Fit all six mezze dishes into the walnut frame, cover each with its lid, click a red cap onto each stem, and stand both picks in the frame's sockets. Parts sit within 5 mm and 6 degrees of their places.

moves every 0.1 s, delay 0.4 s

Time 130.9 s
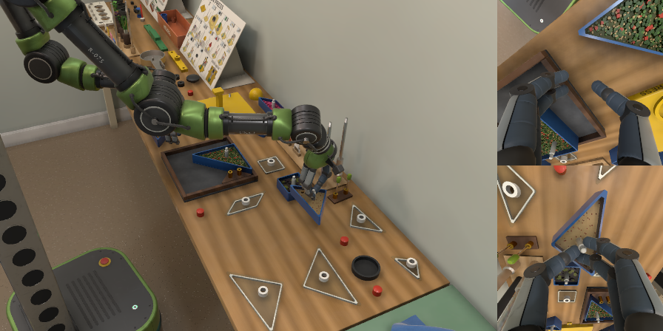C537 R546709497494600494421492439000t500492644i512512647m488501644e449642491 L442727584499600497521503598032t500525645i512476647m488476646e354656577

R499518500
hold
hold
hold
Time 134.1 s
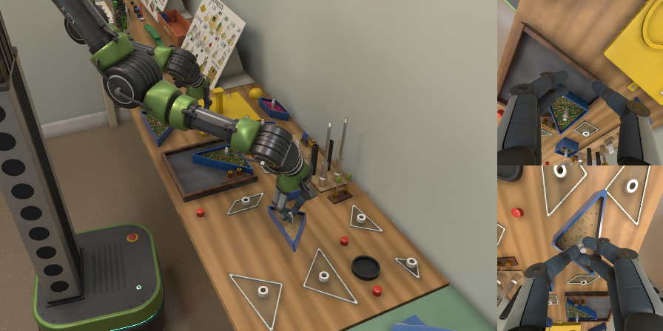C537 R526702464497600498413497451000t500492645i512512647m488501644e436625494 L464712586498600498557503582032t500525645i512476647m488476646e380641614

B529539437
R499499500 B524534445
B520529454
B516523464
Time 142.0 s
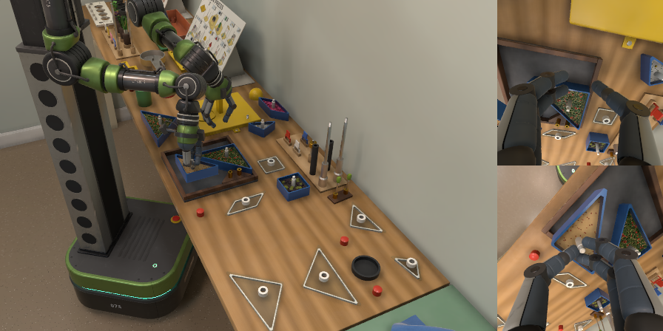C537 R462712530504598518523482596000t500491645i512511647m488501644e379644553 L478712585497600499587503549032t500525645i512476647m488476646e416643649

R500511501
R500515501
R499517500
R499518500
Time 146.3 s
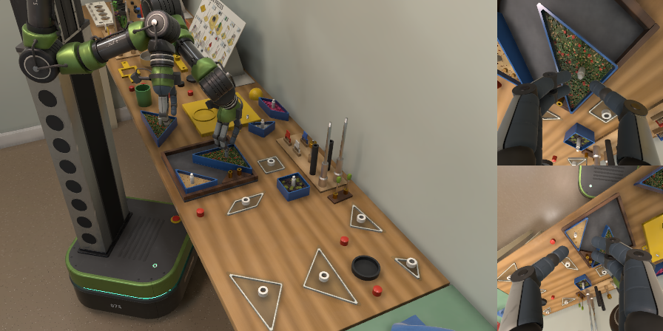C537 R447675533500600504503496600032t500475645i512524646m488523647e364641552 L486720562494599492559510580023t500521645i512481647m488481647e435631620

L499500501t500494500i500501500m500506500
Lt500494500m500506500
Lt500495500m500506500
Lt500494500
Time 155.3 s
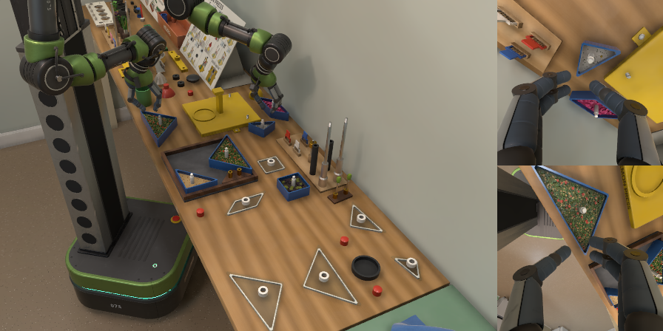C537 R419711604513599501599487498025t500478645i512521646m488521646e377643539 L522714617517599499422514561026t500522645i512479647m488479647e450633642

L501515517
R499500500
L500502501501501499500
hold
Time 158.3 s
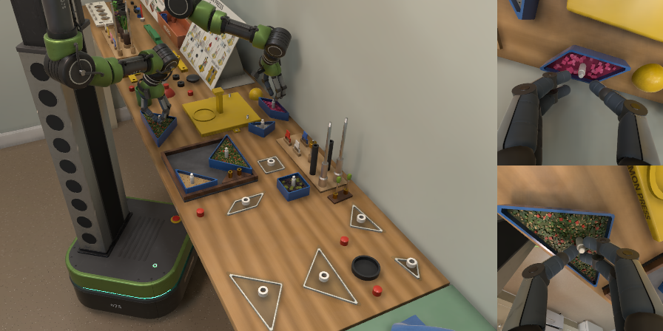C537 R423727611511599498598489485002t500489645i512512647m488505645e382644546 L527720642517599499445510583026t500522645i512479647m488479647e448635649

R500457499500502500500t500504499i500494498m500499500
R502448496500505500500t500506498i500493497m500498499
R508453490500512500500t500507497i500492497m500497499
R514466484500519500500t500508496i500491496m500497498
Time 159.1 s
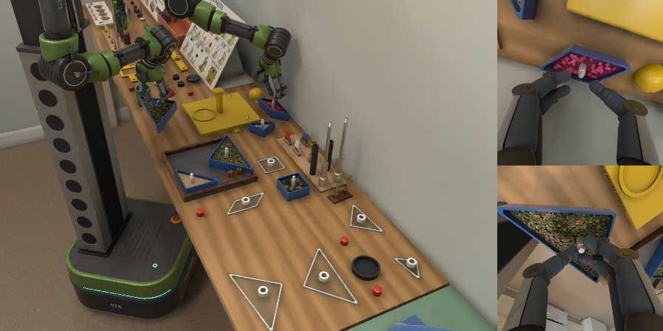C537 R425708609511599497597489476000t500491644i512512647m488503644e378643542 L527720642517599499445510583026t500522645i512479647m488479647e448635649

R523499475499532499500
R524499475500531499500
R523499475500531500500
R523499474500531500500
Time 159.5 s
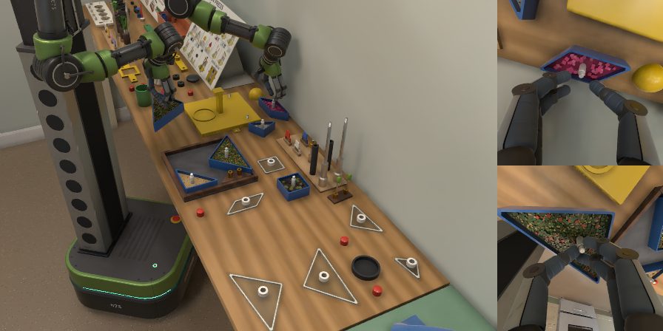C537 R432704602508600494585490449000t500491644i512512647m488501644e375643542 L527720642517599499445510583026t500522645i512479647m488479647e448635649

R523499474500532500500
R523499475499532499500
R523499475499531499500
R523499475500531500500
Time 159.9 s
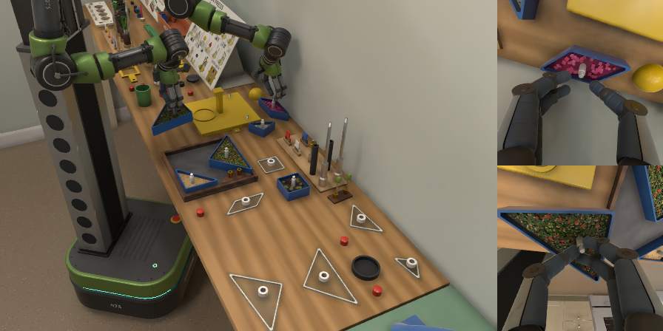C537 R440705593505600491561490421000t500491644i512512647m488501644e372643543 L527720642517599499445510583026t500522645i512479647m488479647e448635649

R524499474500531500500
R523501475500531500500
R522505476499530499500
R520511478500527499500
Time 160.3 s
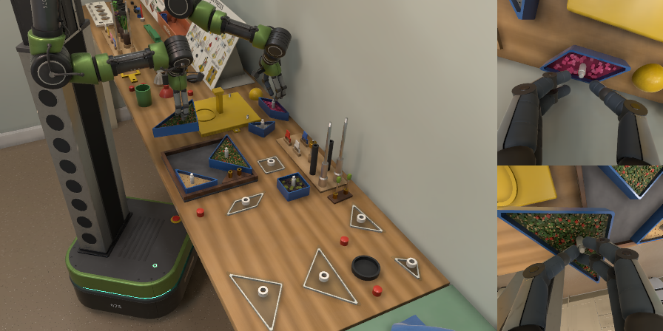C537 R449705583501599490522490403000t500491644i512512647m488501644e370642546 L527720642517599499445510583026t500522645i512479647m488479647e448635649

R515517483500520499500
R509520489500513499500
R504516495
hold
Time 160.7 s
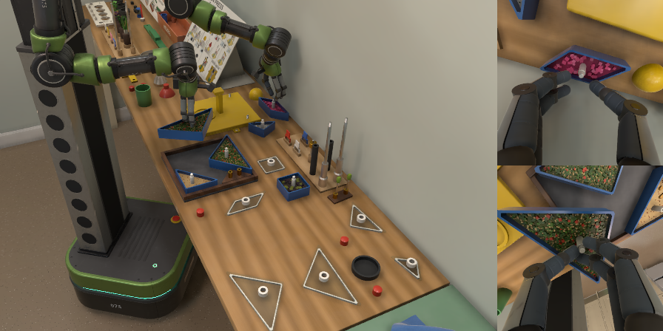C537 R456705576497600491490490401000t500491644i512512647m488501644e371643548 L527720642517599499445510583026t500522645i512479647m488479647e448635649

hold
hold
hold
R500499499500498503500 L499505501t500499500i500501500m500501500
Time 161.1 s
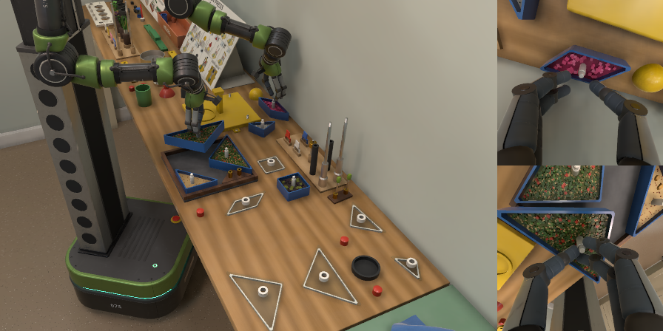C537 R461712571496600492471491405000t500491644i512512647m488501644e373643550 L527720642517599499445510583026t500522645i512479647m488479647e448635649

R501499497501496506500t500508497i500486494 L499512502t500495499i500504499m500505499
R501500497501496506500 L499517502t500499500i500501500m500502500
R501502499 L499517501t500495499i500505499m500505499
R499504500 L499511500t500501501i500500501m500499501
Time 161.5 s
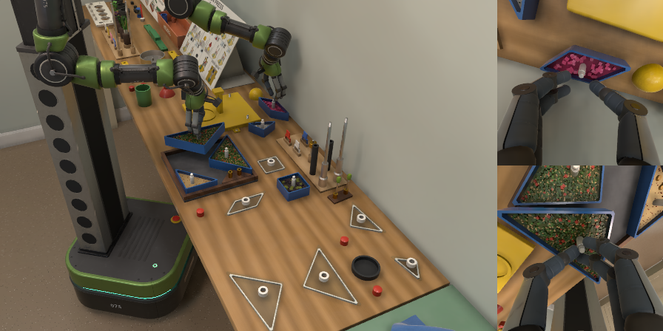C537 R461712571496600491471490405000t500491644i512512647m488501644e373643550 L527720642517599499445510583026t500522645i512479647m488479647e448635649

R499506500 L498505500
R499510500
R499515500 Lm500499500
R499518500 L499499500
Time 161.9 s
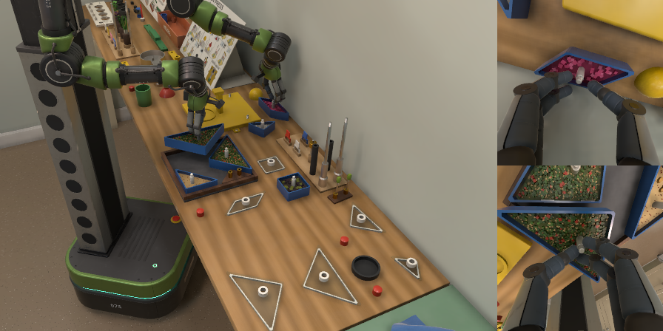C537 R461713570490599492476490404000t500491644i512512647m488501644e377644550 L527726642517599499445510583019t500518645i512482646m488483646e451634648

R500519500
R500516502
R501513504
R500509504
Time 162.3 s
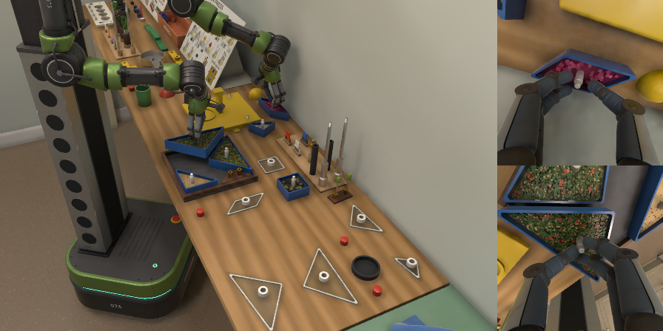C537 R461717570490599492476490404000t500491644i512512647m488501644e378644550 L527727642517599499445510583022t500520646i512481647m488481647e451634648

R500506502
hold
hold
hold
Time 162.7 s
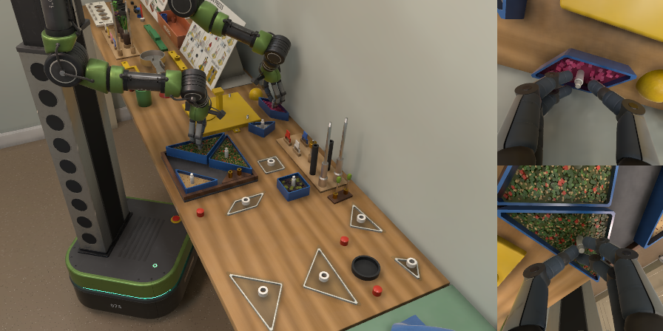C537 R462723571490599492476490404000t500491644i512512647m488501644e380644551 L527727642517599499445510583022t500520646i512481647m488481647e451634648

R499500500t500507497i500489495 Lt500496500i500505500m500505500
Rt500502499i500496499m500499500 Lt500495500i500506500m500506500
R499500500500501500500t500499500i500501500m500501500 Lt500495500i500506500
R499497500t500498500i500502500m500502500 Lt500495500i500506500m500506500
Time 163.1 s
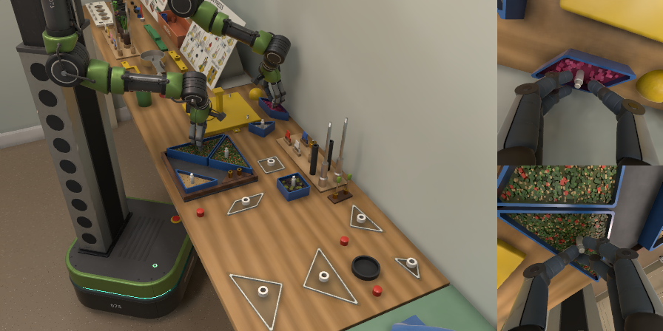C537 R462725571490599492476490404000t500491644i512512647m488501644e380644551 L527727642517599499445510583022t500520646i512481647m488481647e451634648

R499487499t500497500i500503500m500504500 Lt500495500i500502500m500506500
R501474497t500496500i500504500m500505500 Lt500495500i500501499m500506500
R505465486500505499500t500487500i500511499m500518502 Lt500495500m500506500
R509463472501510499500t500488501i500509500m500518503 Lt500498499i500504499m500502499
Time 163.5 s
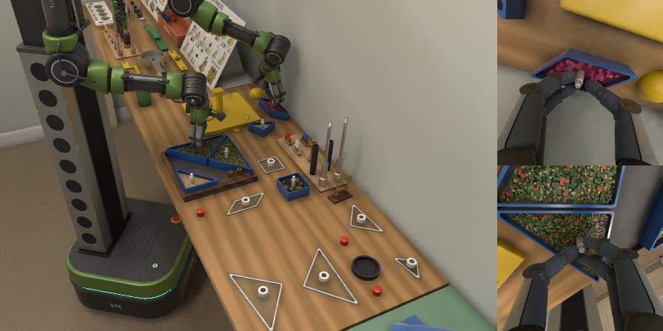C537 R462725571490599492475490404000t500490645i512513647m488501644e380644551 L527727642517599499445510583012t500515646i512486647m488486647e451634648

R515469454501517498500m500516503 Lt500494497i500509497m500504497
R520476441501521498500i500503500m500509501 Lt500490495i500513496m500507496
R523482434500524498500 L499498500t500488494i500513495m500507496
R525484431500525498500t500499500 L499497500
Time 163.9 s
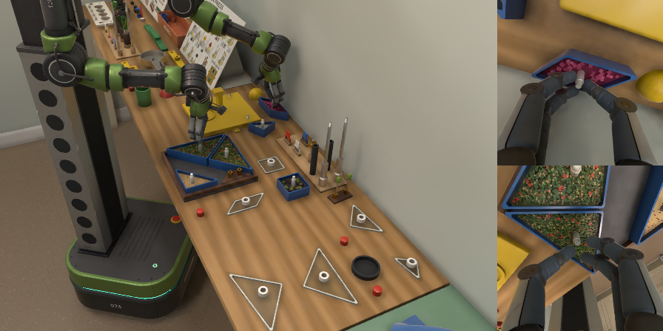C537 R463715567491599493470490405022t500479645i512521647m488515645e378644551 L527727642517599499445510583004t500511646i512487647m488493647e451634648

R525484431499526497500 L499494500i500513495m500503499
R524484430499526497500 L499490500
R524484430498526497500 L499481500t500491496
R524485431498526497500 L499470500
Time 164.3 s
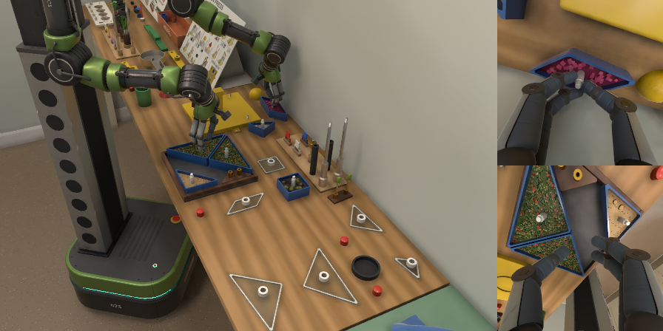C537 R470708549492600497449493414031t500476646i512524647m488523646e380644552 L527727642517599499445510583000t500509644i512488647m488499643e451634648

R524485433498525497500 L498455499500502500500
R523485437499524498500 L495445496500505500500
R518488448499519498500 L487452487500513500500
R513491462499514499500 L479466479500521500500
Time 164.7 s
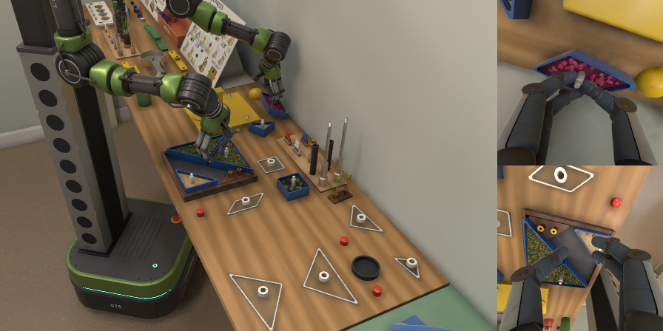C537 R479703525494600499425495434032t500475646i512524647m488524646e389644550 L527723642517599499445510583000t500508644i512488647m488499643e449635649

R506495479498508499500 L473483472500528500500
R503496491 L470492469499531500500
R500498498 L469498468499533500500
L469499467499533500500
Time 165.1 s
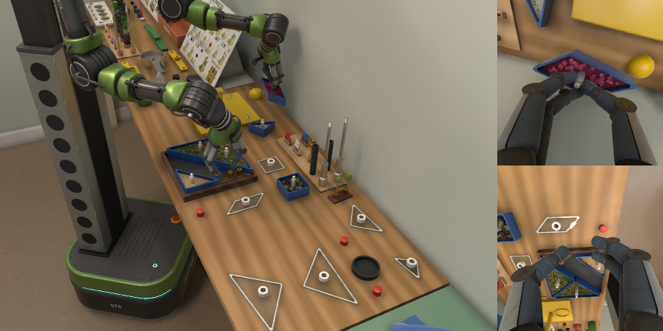C537 R486698505496600500410496456032t500475646i512524647m488524646e399643544 L525706639517598497452511587000t500508644i512488647m488499643e442638650

L469500467499534500500i500514494
L469499467499534500500
L469499467499534501500
L470499466499533501500
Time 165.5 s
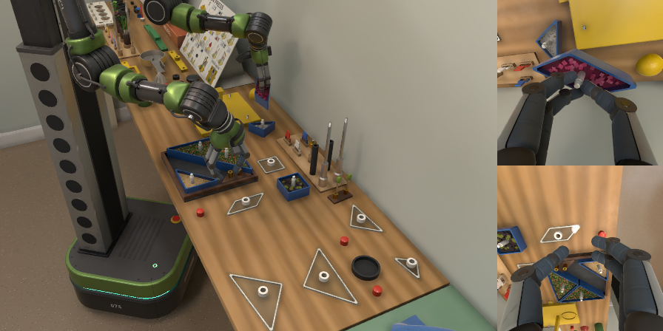C537 R488697501497600498408496461032t500475646i512524647m488524646e401643542 L513703627515598490492511599000t500508644i512488647m488499643e428642651

L470499466499533500500
L469500467499533500500
L469499467499534500500
L469499467500534501500
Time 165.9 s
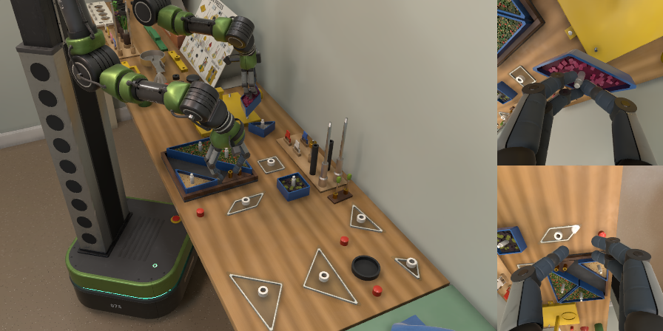C537 R488697501497600498408496460032t500475646i512524647m488524646e401643542 L504703616509598485527512596000t500508644i512488647m488499643e421643652

L470499466500534501500
L470499466499533501500
L470499466499533500500
L470499466499533500500
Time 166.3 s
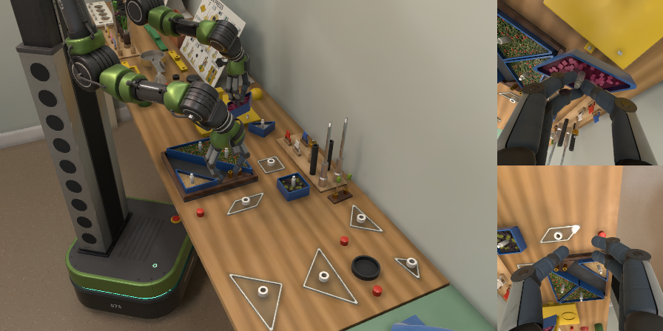C537 R488697501497600498408496460032t500475646i512524647m488524646e401643542 L494703604503598483562512577000t500508644i512488647m488499643e415644655

L469499467499534501500
L469499466499534501500t500492497i500515493
L469499466500534501500
L470499466500533500500
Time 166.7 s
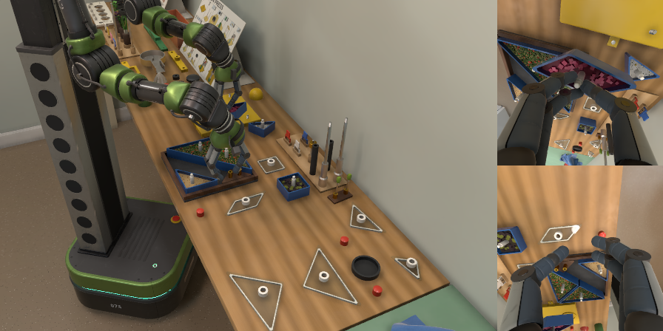C537 R488697501497600498408496460032t500475646i512524647m488524646e401643542 L482703591494599484590512543000t500508644i512488647m488499643e412644657

L470499466500533501500
L469499466499533501500
L469499466499534501500
L469500466499534500500
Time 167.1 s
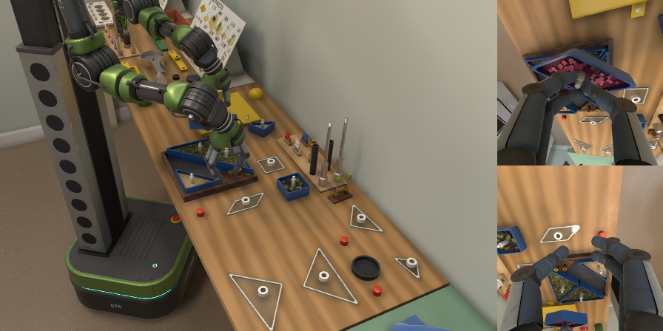C537 R488697501497600498408496460032t500475646i512524647m488524646e401643542 L472703579487599488599513504000t500509645i512488647m488499643e412644656

L469500466500533500500
L470501466500533500500
L471505467500532501500
L473511470500529501500
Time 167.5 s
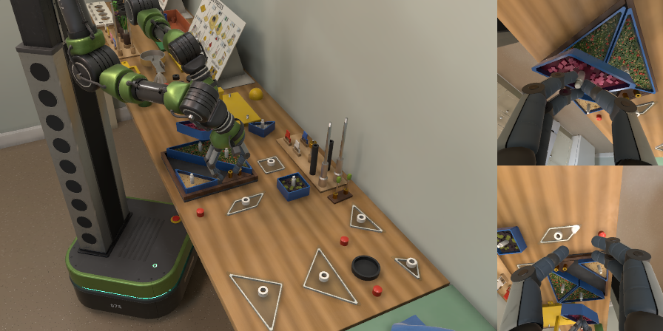C537 R488697501497600498408496460032t500475646i512524647m488524646e401643542 L462703568483598494594514469000t500509645i512488647m488499643e413644654

L479518478500522501500
L486522487499514500500
L493517495
hold
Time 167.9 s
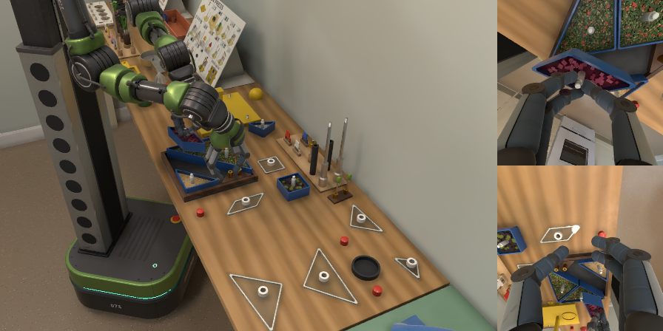C537 R488697501497600498408496460032t500475646i512524647m488524646e401643542 L451706555482598502572515432000t500509645i512488647m488499643e415643646

hold
hold
hold
hold
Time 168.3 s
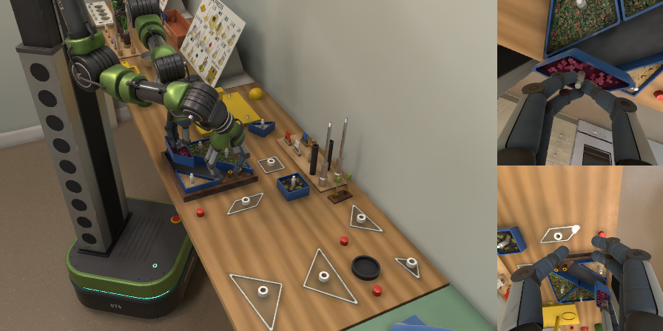C537 R488697501497600498408496460032t500475646i512524647m488524646e401643542 L448712552483598504563514424000t500509645i512489647m488499643e416642643

hold
L500500502
hold
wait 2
L499501501501498501500
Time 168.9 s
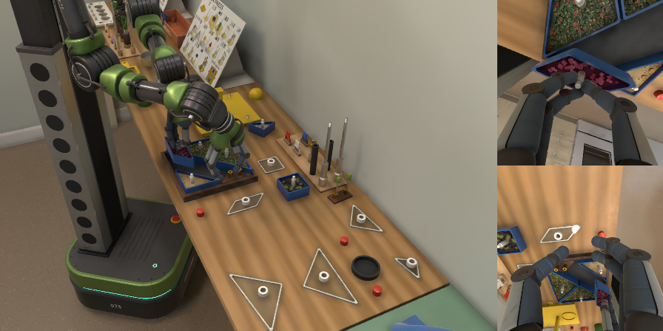C537 R488697501497600498408496460032t500475646i512524647m488524646e401643542 L448712552482598504563514424000t500509645i512489647m488499643e415642643

L498503501501497502500
L498506501501497502500
L498509502
L499511502
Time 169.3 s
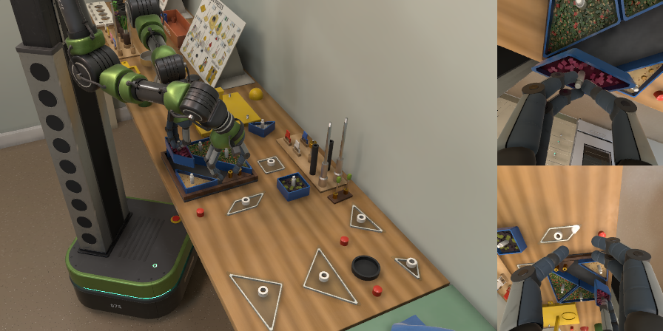C537 R488697501497600498408496460032t500475646i512524647m488524646e401643542 L448712552482598504563514424000t500509645i512489647m488499643e416642643

L500512501
L501512501
L502512501
L502512501
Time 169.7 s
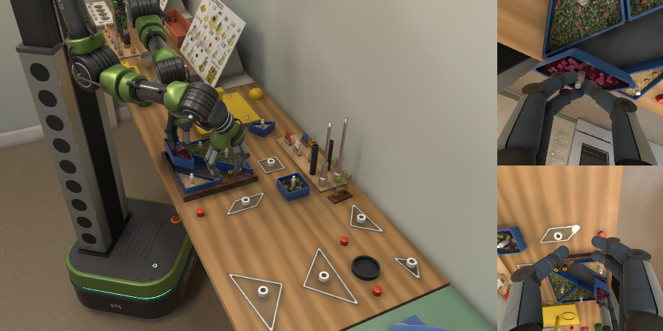C537 R488697501497600498408496460032t500475646i512524647m488524646e401643542 L447715552480598504565517426000t500509645i512489647m488499643e416642642

L501512500
L498512501
L496511501
L496509502
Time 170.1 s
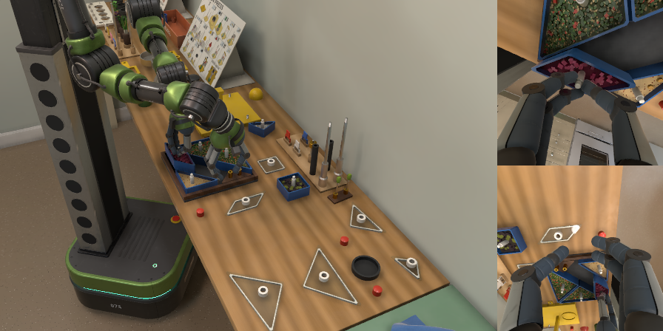C537 R488697501497600498408496460032t500475646i512524647m488524646e401643542 L448719552480598505565517426000t500509645i512489647m488499643e416642641

L498506502
L499503501
hold
hold
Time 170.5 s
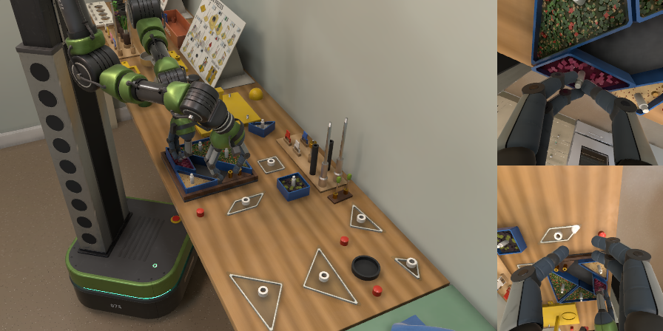C537 R488697501497600498408496460032t500475646i512524647m488524646e401643542 L448724552480598504565517426000t500509645i512489647m488499643e417642640

hold
L499500501t500494497i500511495
Lt500498499i500504499m500501500
L499500502500499500500t500501500i500499500m500499500
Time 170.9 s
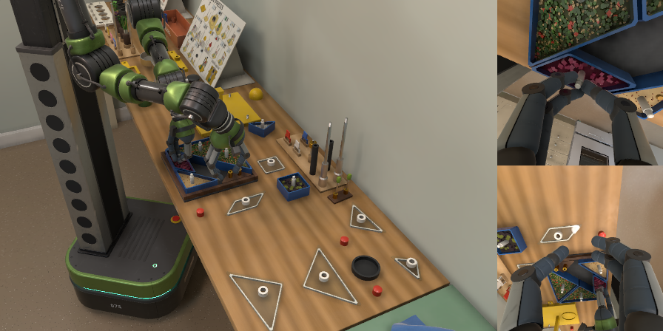C537 R488697501497600498408496460032t500475646i512524647m488524646e401643542 L448725552480598504565517426000t500509645i512488647m488499643e417642640

L499497502t500502500i500498500m500497500
L500487502t500503500i500497500m500496500
L502475504t500504500i500496500m500495500
L511468510500498499500t500511500i500491500m500485502
L522470519500495499500t500509501i500494500m500485503
L537480531501491498500m500487503
L548490540501487497500
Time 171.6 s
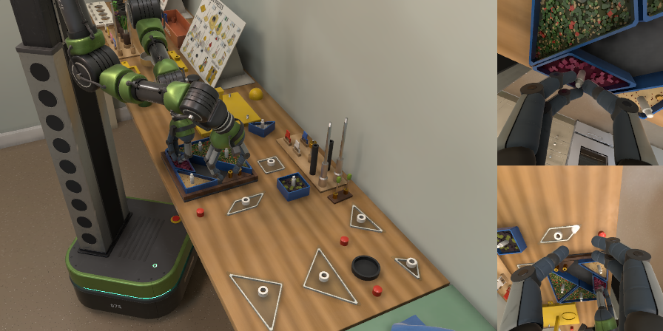C537 R488697501497600498408496460032t500475646i512524647m488524646e401643542 L447724552480598504566517427003t500512645i512486647m488497643e417642640

L555497545502485497500t500501500m500496501
L558500547502485497500
L558501547502485497500
L558501548502485496500m500499500
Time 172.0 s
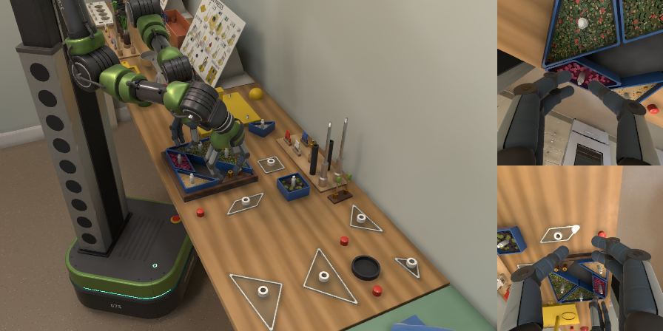C537 R488697501497600498408496460032t500475646i512524647m488524646e401643542 L456714559481598503571516431024t500521646i512479647m488482646e416643647

L558501547502485496500
L558501547502485496500
L559501547502485497500
L558501547503485497500
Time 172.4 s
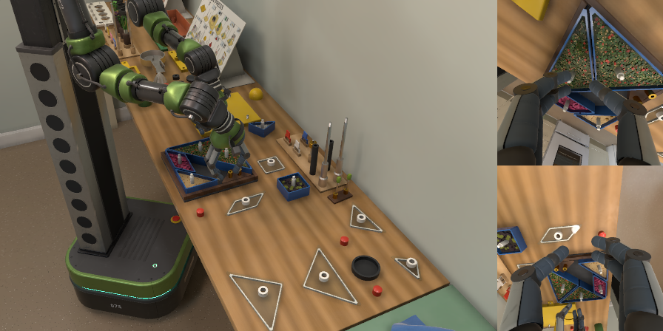C537 R488697501497600498408496460032t500475646i512524647m488524646e401643542 L476714575484599501583514446025t500522646i512479647m488480647e417643650

L557503545503486497500
L552507542503487497500
L539513531502490498500
L524517520502493498500
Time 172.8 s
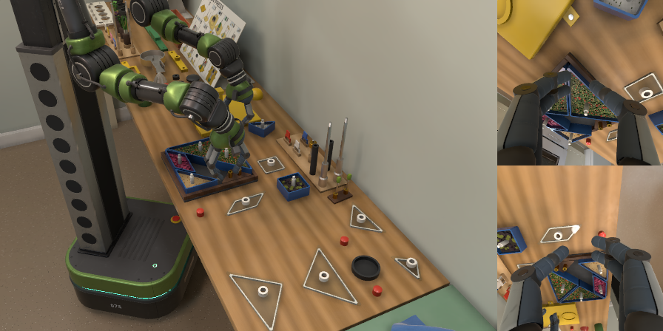C537 R488697501497600498408496460032t500475646i512524647m488524646e401643542 L494714589487599501591513460026t500522646i512479647m488479647e420643650

L511514510
hold
hold
hold
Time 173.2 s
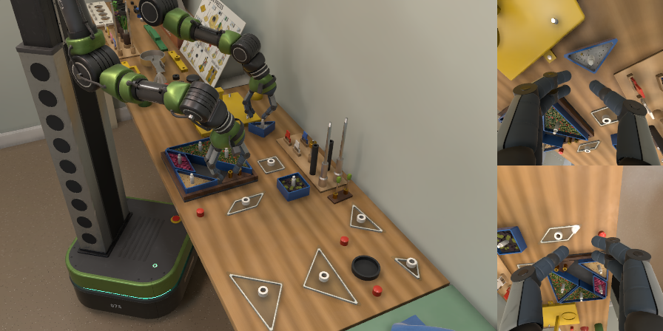C537 R488697501497600498408496460032t500475646i512524647m488524646e401643542 L513717604488599502596512476026t500522646i512479647m488479647e429641648

hold
L499507501t500496500i500505500m500505500
L500514500500501500500t500495500i500506500
L500518500t500495500i500506500m500506500
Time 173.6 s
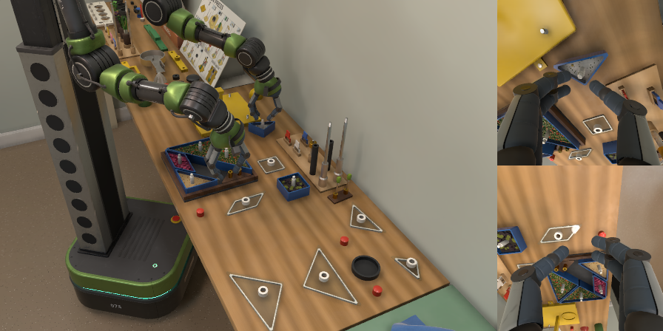C537 R488697501497600498408496460032t500475646i512524647m488524646e401643542 L515720605490599502597511478026t500522646i512479647m488479647e430641648

L499516500t500495500i500506500m500506500
L499510501t500495500i500506500m500506500
Lt500495500i500506500m500506500
Lt500495500i500507499m500506500
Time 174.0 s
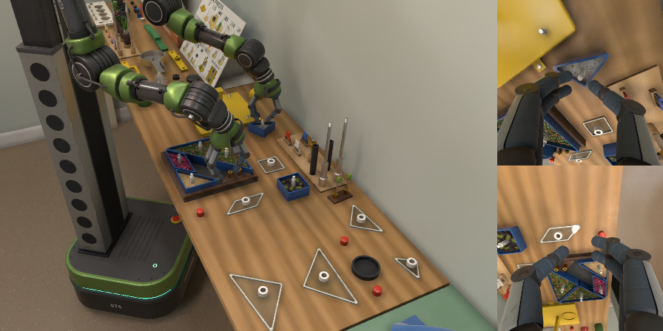C537 R488697501497600498408496460032t500475646i512524647m488524646e401643542 L515722605490599503597511478020t500519646i512482647m488482647e431641648

Lt500495500i500502499m500506500
Lt500500499m500506500
Lt500495497i500506497m500503498
Lt500491496i500511496m500505497
